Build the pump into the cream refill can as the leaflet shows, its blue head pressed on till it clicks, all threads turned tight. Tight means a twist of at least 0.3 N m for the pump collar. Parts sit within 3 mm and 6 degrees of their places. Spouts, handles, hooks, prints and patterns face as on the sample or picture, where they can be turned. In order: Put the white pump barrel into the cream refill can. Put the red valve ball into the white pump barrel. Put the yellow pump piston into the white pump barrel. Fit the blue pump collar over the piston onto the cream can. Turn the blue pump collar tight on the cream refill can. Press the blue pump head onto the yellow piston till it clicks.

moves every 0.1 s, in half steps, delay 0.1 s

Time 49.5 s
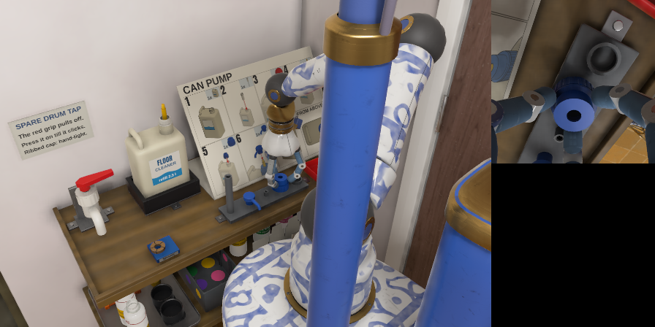C536 R518685487501600502546501411034t500475647i523513646m478513647e570580443

Rt500500499i500501500m505497500
Rt500501500i499500500m502499500
Rt500506497i493496497m508496496
Rt500512496i486492494m513493493
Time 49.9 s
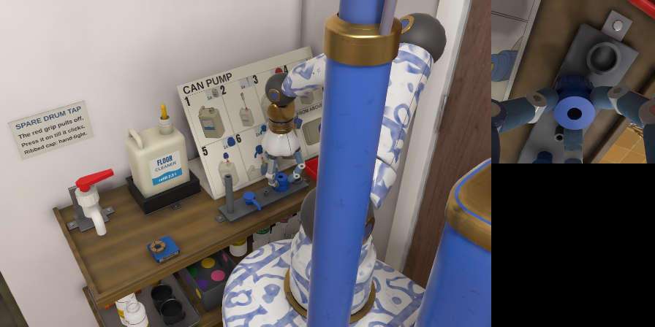C536 R518685487501600501546501411032t500477647i523513647m480511648e570579443

Rt500514494i482489491m517491491
Rm516491492
hold
hold
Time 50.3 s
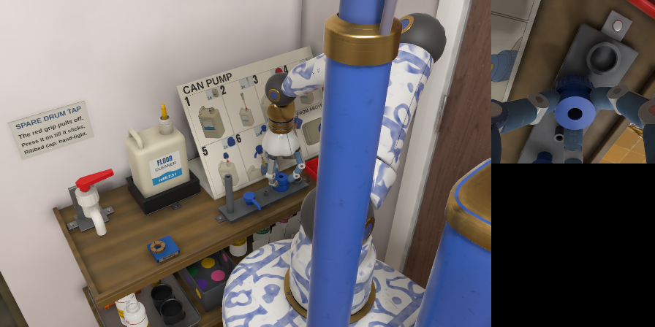C536 R518685487501600501546501411029t500479646i521513646m481511646e570579443

R500488500
R500476500
R496470500502500499500
R489468500504500500500
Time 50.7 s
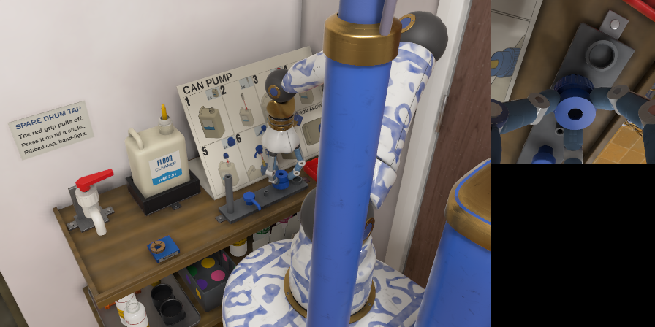C536 R518682487501600502546501411029t500479646i521513646m481511647e571578442

R477458501512496502500
R465448499521494505500e482452466
R458444497528492506500
R456442498532492509500t500512495i483488491m517492491
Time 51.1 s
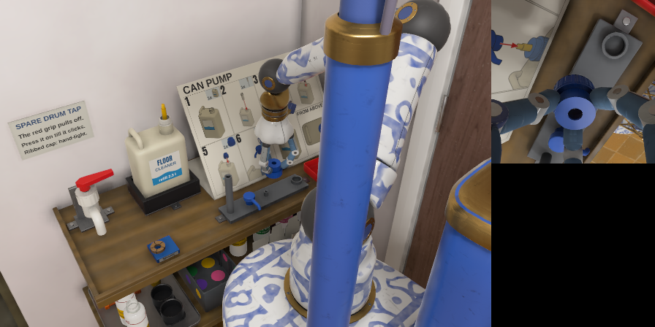C536 R512672487499599513548512413029t500479646i521513646m481511647e569572437

R454442499532490511500
R452442499532488511500
R448440499532486509500
R444434499530486510500
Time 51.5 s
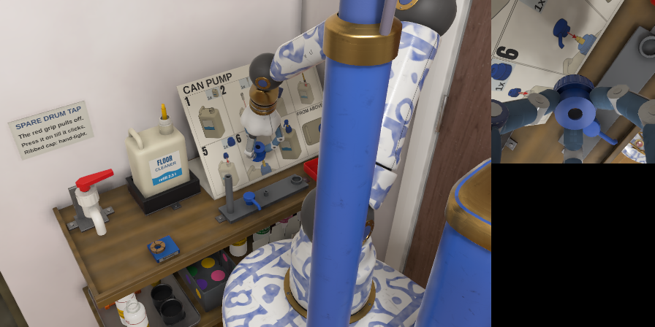C536 R503661487491594533553532421029t500479646i522513646m482511646e564560426

R436428502521484509500
R431424504510480505500
R427424505503480501500
R425424506497480499500
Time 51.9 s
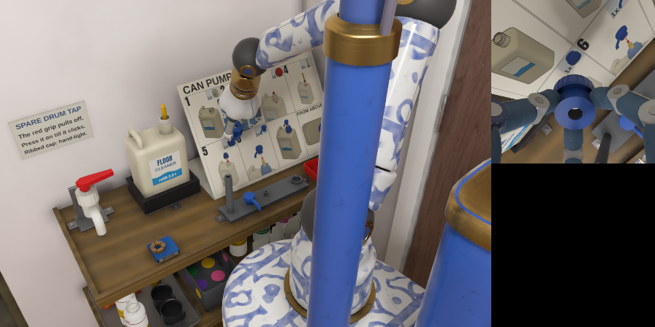C536 R487644488482587545561546436029t500479646i522512646m482511646e561555419

R424428509490482495500
R426434510481482490500
R428444509474484484500
R433452509472486483500
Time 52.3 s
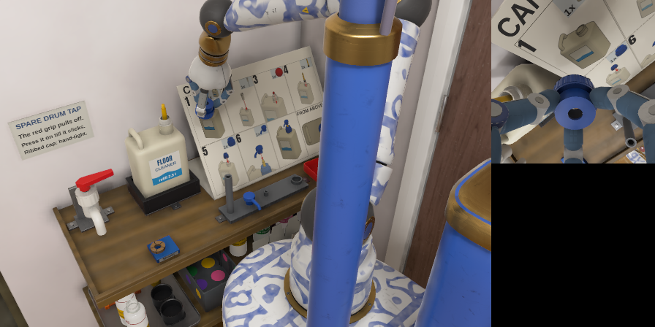C536 R472629490481592534571537440029t500479646i522512646m482511646e556558429

R435460509472488483500i483488491m517493492
R435466510473490481500
R430476513476492482500
R428486513478492483500
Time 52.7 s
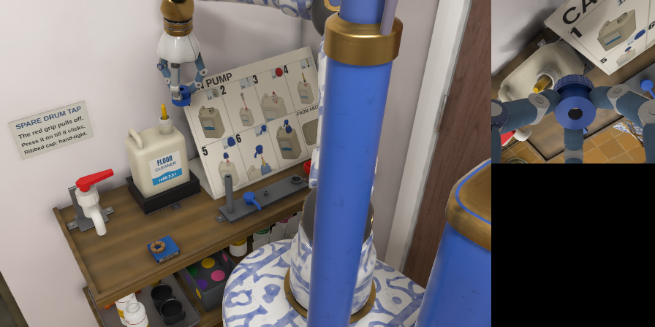C536 R458621491492599512579514441029t500479646i522512647m482511646e537565443

R444498509484494487500
R464504506492496490500
R484502502
R494500502500500500500
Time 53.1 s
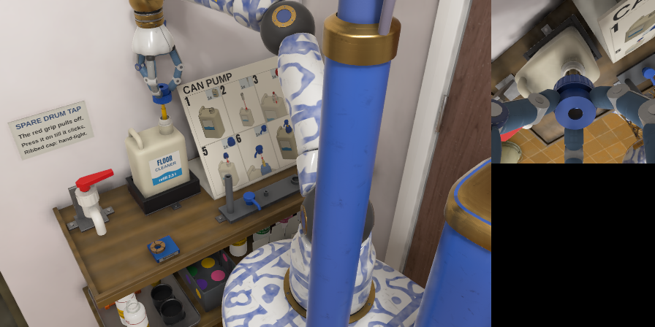C536 R448621492500600502582501443029t500479646i522512647m482511646e516575450

hold
hold
R500500500
hold
R500506500
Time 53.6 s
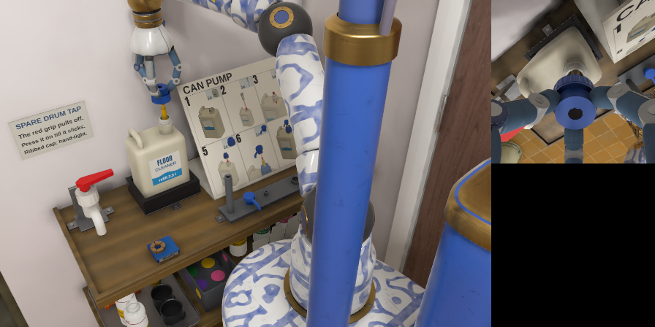C536 R447621493500600502582501443029t500479646i522512647m482511646e515575450

R501520497
R501532497
R502540499502500499500
R502542499
